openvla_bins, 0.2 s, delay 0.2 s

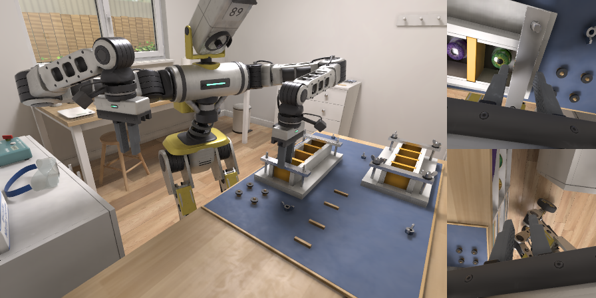R -220 -2 592, -1 91 42, -93 -16 33, 22. L 188 39 770, -1 91 42, -66 31 -68, 36. Base. Camera 452, 1 -91 -42

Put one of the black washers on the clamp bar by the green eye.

128 128 128 128 128 128 50 123 120 120 128 128 128 84 128 128 128
